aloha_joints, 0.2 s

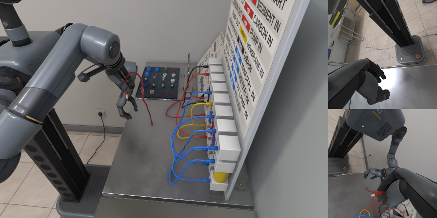R joints 62 73 -25 122 123 -85 -62, 458 -120 383, 37 9 -93, -54 83 -14, 4, tips 15 37 123, 25 59 126, 6 56 125, -13 49 120. L joints 23 36 -38 133 63 -99 -76, 401 56 107, 41 0 -91, 73 61 33, 28, tips 17 -25 123, 26 -69 124, 6 -70 124, -15 -70 121. Torso joints 767. Base. Camera 661 -669 791, -10 74 -67, 99 10 -3
[0.398, 0.629, -0.664, 2.314, 1.104, -1.731, -1.321, 0.30, 0.017, -0.025, 0.123, 0.026, -0.069, 0.124, 0.006, -0.070, 0.124, -0.015, -0.070, 0.121, 1.077, 1.280, -0.437, 2.138, 2.154, -1.491, -1.079, 0.04, 0.015, 0.037, 0.123, 0.025, 0.059, 0.126, 0.006, 0.056, 0.125, -0.013, 0.049, 0.120, 0.767, 0.000, 0.000, 0.000]

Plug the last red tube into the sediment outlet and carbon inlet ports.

[0.401, 0.627, -0.660, 2.288, 1.111, -1.718, -1.341, 0.30, 0.017, -0.024, 0.123, 0.025, -0.070, 0.124, 0.006, -0.070, 0.124, -0.015, -0.070, 0.121, 1.077, 1.280, -0.437, 2.137, 2.154, -1.491, -1.080, 0.00, 0.018, 0.051, 0.119, 0.024, 0.046, 0.122, 0.006, 0.051, 0.122, -0.013, 0.049, 0.120, 0.767, 0.000, 0.000, 0.000]
